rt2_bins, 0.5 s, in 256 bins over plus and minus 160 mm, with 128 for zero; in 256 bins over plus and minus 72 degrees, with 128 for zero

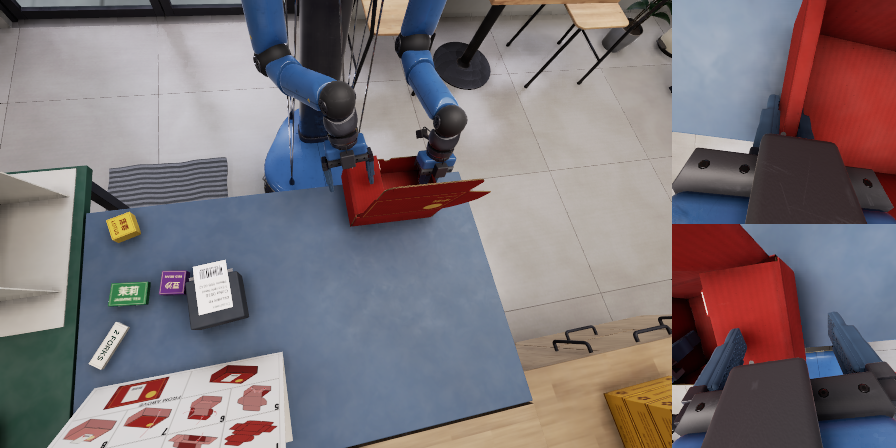R 488 -45 118, 42 19 -89, -2 -98 -21, 94. L 495 201 26, 36 -1 -93, -2 -100 0, 13. Base. Camera 821 -233 843, -29 17 -94, 19 98 11

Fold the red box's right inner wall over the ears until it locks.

0 124 141 99 109 134 129 0 128 128 128 128 128 128 246 128 128 128
